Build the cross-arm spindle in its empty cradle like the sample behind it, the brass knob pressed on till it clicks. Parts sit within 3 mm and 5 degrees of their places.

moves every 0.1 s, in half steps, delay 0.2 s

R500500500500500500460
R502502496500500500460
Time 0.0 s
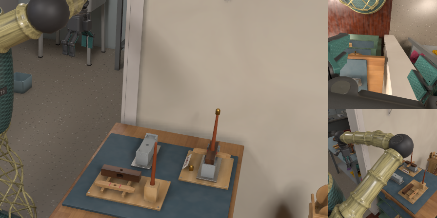C526 R432665706500600500544500590112e429595587

R505506487500500500460
R511510476500498500460
R515514466500498500481
R523522448500496500500
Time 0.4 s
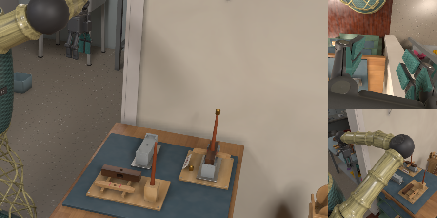C526 R433666704500600500544501590065e429595586

R530530430500496500500
R535534417500496500500
R538536412500494500500
R538538412500494500500
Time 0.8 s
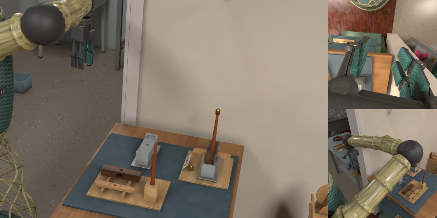C526 R439672691500600500542500591054e429600575

R538538412499494499500
R538538412499494499500
R538538412500494500500
R541538412500496500500
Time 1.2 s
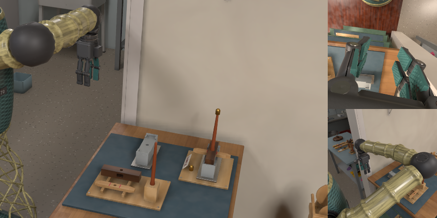C526 R447680672500600500537500593054e425608557

R538536412499496499500
R538536412497494500500
R538538412497494500500
R539538410499494499500
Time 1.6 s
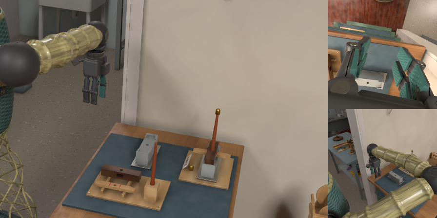C526 R455689653500600500534500594054e419616541

R536536413500494500500
R536538413500496500500
R539538413499496499500e466536452
R539538410499494499500e466538455
